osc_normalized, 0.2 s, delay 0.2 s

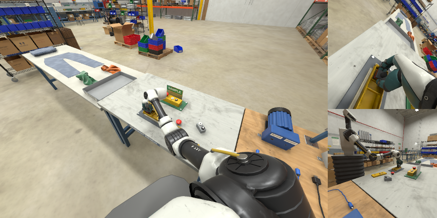R 631 -232 42, 1 0 -100, 90 43 1, 24, tips 15 26 124, 23 64 126, 6 65 125, -10 43 56, -22 42 51. Base. Head -30 45. Camera 61 -43 649, 61 -35 -71, -50 -87 0

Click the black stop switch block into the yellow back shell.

[-0.001, 0.000, -0.006, 0.000, 0.000, 0.000, 0.82, -0.001, -0.001, -0.006, -0.001, 0.009, 0.000, -0.001, -0.005, -0.011, 0.000, 0.000, 0.000, 0.000, 0.000, 0.000, 0.000, 0.000, 0.000, 0.000, 0.000]
